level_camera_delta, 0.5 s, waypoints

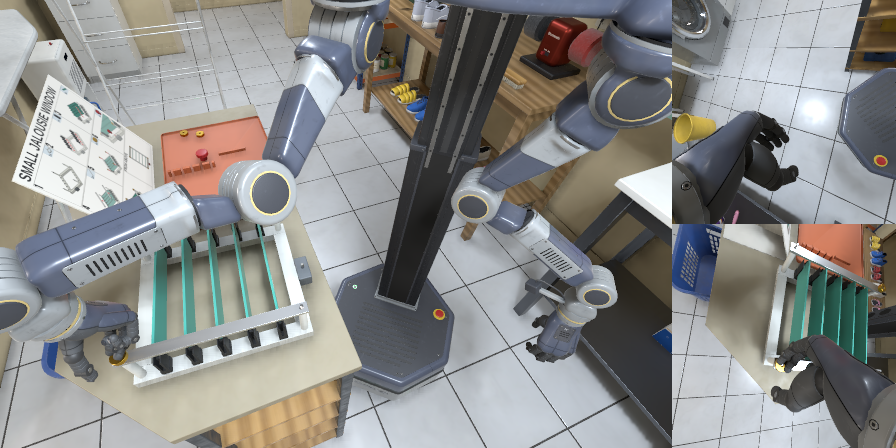R -353 540 172, -7 89 -46, 13 46 88, 32, tips 15 26 124, 25 75 126, 7 70 125, -10 41 66, -21 39 60. L 522 841 340, 14 91 40, 31 -42 85, 38, tips 15 -20 124, 21 -73 125, 4 -74 125, -12 -74 122, -28 -76 110. Base. Camera 1547, 1 77 64, 100 -1 0

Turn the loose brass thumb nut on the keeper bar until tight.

R516498508499370500496t500500500i499494499m500499500r500500500l499500499 L501500501500500500501t500500500i500500501m500500500r500500500l500500500 B500500500
